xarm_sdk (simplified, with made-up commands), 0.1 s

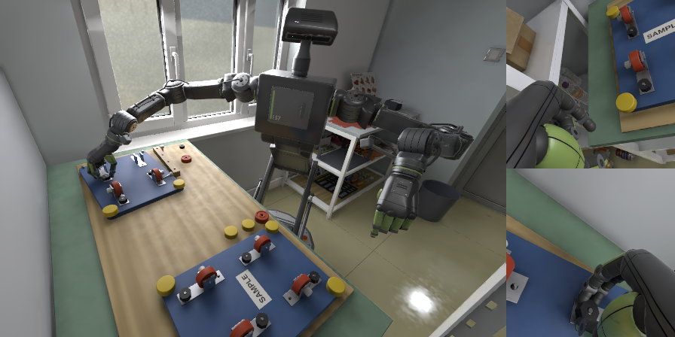R 493 -576 45, 0 0 -100, 83 -56 0, 16, tips 13 30 124, 24 58 124, 7 63 125, -10 43 56, -22 42 51. L 477 333 176, 0 0 -100, -99 17 0, 14, tips 15 -26 124, 15 -67 125, 6 -43 74, -9 -40 66, -21 -39 59. Base. Camera 972 176 565, -81 -28 -52, -37 93 8
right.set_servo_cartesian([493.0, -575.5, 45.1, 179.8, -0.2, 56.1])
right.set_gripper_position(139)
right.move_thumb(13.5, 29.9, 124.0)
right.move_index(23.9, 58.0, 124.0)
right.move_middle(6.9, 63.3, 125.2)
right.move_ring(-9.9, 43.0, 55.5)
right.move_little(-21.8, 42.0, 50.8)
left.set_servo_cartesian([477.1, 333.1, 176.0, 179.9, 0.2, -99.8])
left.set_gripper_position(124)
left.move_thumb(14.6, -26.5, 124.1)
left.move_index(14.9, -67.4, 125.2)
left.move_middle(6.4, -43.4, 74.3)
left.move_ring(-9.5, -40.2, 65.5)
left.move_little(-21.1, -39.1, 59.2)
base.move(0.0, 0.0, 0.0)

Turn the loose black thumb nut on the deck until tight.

right.set_servo_cartesian([492.3, -578.2, 46.0, 179.6, -0.3, 50.1])
right.set_gripper_position(10)
right.move_thumb(25.5, 63.0, 109.9)
right.move_index(21.4, 47.5, 119.4)
right.move_middle(5.5, 46.6, 117.7)
right.move_ring(-10.1, 42.4, 55.8)
right.move_little(-21.2, 41.3, 50.8)
left.set_servo_cartesian([477.1, 333.0, 176.1, 179.9, 0.2, -99.8])
left.set_gripper_position(126)
left.move_thumb(13.9, -26.2, 124.0)
left.move_index(14.4, -67.6, 124.9)
left.move_middle(6.4, -43.5, 74.5)
left.move_ring(-9.5, -40.2, 65.6)
left.move_little(-21.4, -39.1, 60.1)
